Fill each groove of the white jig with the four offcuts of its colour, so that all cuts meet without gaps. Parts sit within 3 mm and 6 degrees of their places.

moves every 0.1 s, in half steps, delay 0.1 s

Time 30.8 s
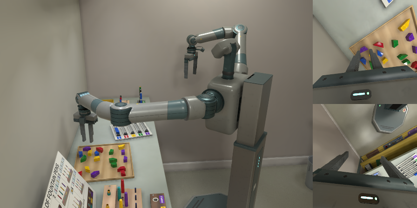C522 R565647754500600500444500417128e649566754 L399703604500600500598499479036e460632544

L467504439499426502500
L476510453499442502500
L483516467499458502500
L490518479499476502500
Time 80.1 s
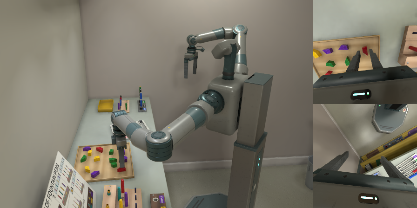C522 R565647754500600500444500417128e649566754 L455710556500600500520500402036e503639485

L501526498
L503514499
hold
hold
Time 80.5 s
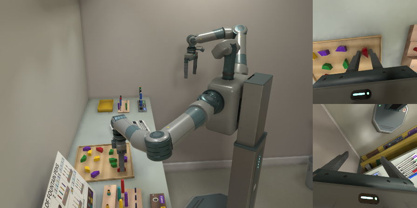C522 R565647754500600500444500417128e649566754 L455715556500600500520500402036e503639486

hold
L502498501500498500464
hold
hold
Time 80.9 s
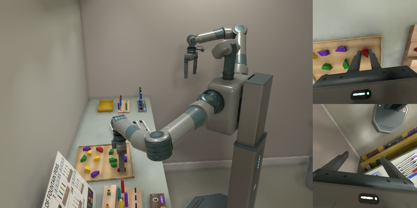C522 R565647754500600500444500417128e649566754 L455715556500600500521500402031e503639486

L503498499
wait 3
L502488501
L503476499
L502458501
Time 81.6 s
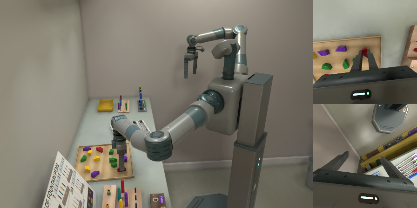C522 R565647754500600500444500417128e649566754 L455715556500600500521500402019e503639486

L501448503500502500500
L500452518500508500500
L498464541500516500500
L494476571500526500500
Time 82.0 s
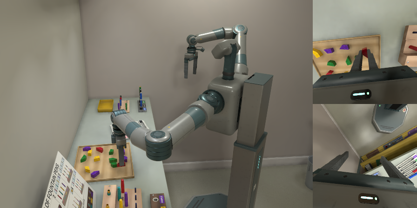C522 R565647754500600500444500417128e649566754 L455707557500600500519500402019e503638486

L491482596500534500500e424454565
L489486617500540500500e408444584
L490488629500546500500e403436597
L489490635500548500500
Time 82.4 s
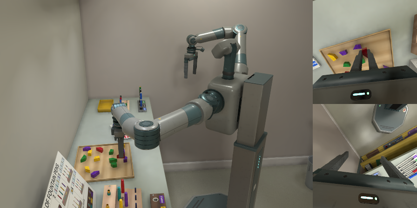C522 R565647754500600500444500417128e649566754 L453705573500600499499499400019e491632495

L489490635502550501500
L488492637502548501500
L488494637502548501500
L490494638502550501500
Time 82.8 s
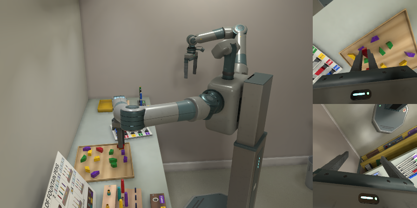C522 R565647754500600500444500417128e649566754 L451704596500600499471499404019e475622513

L489494640502550501500e438468635
L488494639502550501500e446472636
L488494639502548501500
L488496637502548501500
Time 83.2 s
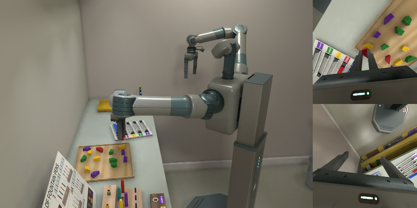C522 R565647754500600500444500417128e649566754 L448703620500600499444499417019e464616536

L488496637502548501500
L488496637502550501500
L487496636502550501500e483500639
L487498636502550501500e490504638
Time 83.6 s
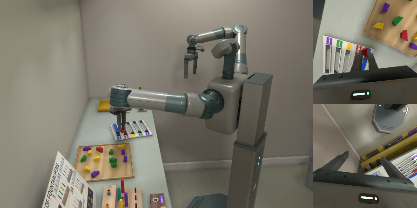C522 R565647754500600500444500417128e649566754 L446703643500600499423500436019e458615559

L488498634502548501500e497508637
L490502620502544501500e502514623
L492502603502536501500
L495508573502526501500
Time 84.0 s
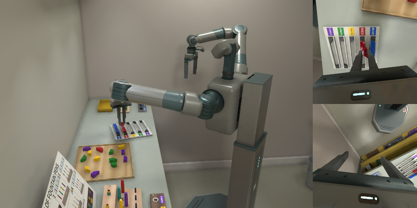C522 R565647754500600500444500417128e649566754 L443703665501600499408500460019e457616581

L496510549502518501500
L497512525
L497514510
hold
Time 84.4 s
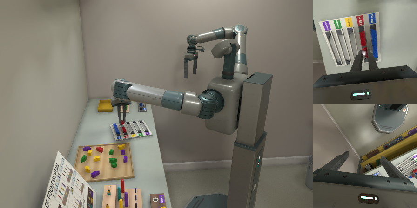C522 R565647754500600500444500417128e649566754 L443705674501600500405500469019e458618592

L501504498
hold
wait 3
L501498494
hold
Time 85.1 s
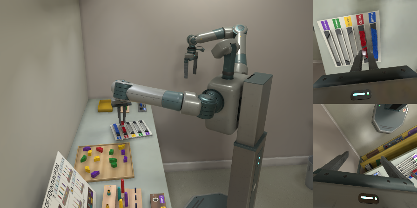C522 R565647754500600500444500417128e649566754 L443706674500600500405500470019e458619592

hold
hold
hold
L503508499
L503516499
